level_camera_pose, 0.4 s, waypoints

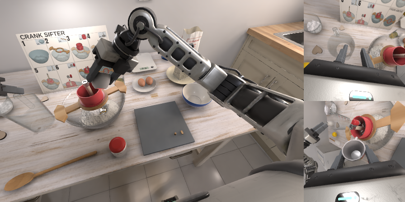R -161 260 309, -68 73 -9, 59 62 51, 58. L -455 291 284, -11 78 61, 98 0 18, 40. Base. Head -16 50. Camera 519, 0 76 64, 100 0 0
R460565327432573491559562551058 L386573321489578561598500518040 B500500500 E500500

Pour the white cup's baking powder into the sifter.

R483560335434575499562556555048
